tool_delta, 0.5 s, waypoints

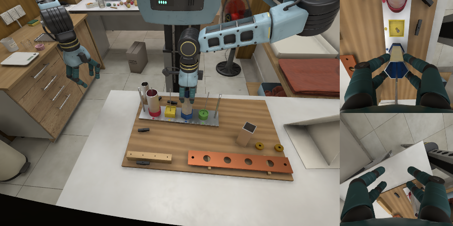R -344 414 542, 0 100 1, 55 -1 84, 45, tips 19 -31 131, 19 31 131, -19 30 131, -19 -30 131. L 51 472 482, 1 100 0, 16 0 99, 24, tips 19 20 131, 19 -20 131, -19 -20 131, -19 21 131. Base. Camera 608, -3 76 65, 100 4 0

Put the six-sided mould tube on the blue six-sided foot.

R500500500500500500499t500499500i500500500m500501500r500500500 L500500507501500500502t500502500i500498500m500498500r500502500 B500500500
